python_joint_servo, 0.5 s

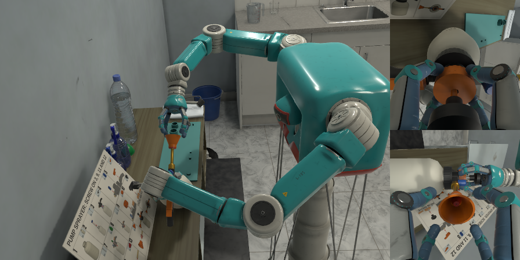R joints 87 48 -80 95 115 -39 15, 506 -11 309, 13 72 -68, 75 38 55, 70, tips 0 -41 123, 41 0 123, 0 42 123, -41 0 123. L joints 52 37 -36 72 -82 80 -21, 532 138 197, -7 -71 -70, 64 -57 51, 44, tips 0 28 121, 29 0 122, 0 -29 122, -29 0 122. Torso joints 571. Base. Camera 431 1061 981, 0 -85 -53, -100 5 -8
right.servo_j([1.517, 0.836, -1.395, 1.650, 2.003, -0.675, 0.268])
right.gripper.move(0.070)
right.move_thumb(0.000, -0.041, 0.123)
right.move_index(0.041, 0.000, 0.123)
right.move_middle(0.000, 0.042, 0.123)
right.move_ring(-0.041, 0.000, 0.123)
left.servo_j([0.908, 0.641, -0.628, 1.264, -1.430, 1.399, -0.364])
left.gripper.move(0.044)
left.move_thumb(0.000, 0.028, 0.121)
left.move_index(0.029, 0.000, 0.122)
left.move_middle(0.000, -0.029, 0.122)
left.move_ring(-0.029, 0.000, 0.122)
torso.move(0.571)
base.move(0.000, 0.000, 0.000)

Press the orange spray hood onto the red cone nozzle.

right.servo_j([1.483, 1.084, -1.317, 1.793, 2.114, -0.768, 0.166])
right.move_thumb(0.000, -0.042, 0.123)
right.move_ring(-0.042, 0.000, 0.123)
left.servo_j([0.977, 0.632, -0.686, 1.323, -1.498, 1.406, -0.236])
left.gripper.move(0.029)
left.move_thumb(0.000, -0.001, 0.105)
left.move_index(-0.012, 0.002, 0.096)
left.move_middle(-0.002, 0.012, 0.096)
left.move_ring(0.012, 0.002, 0.093)
torso.move(0.572)
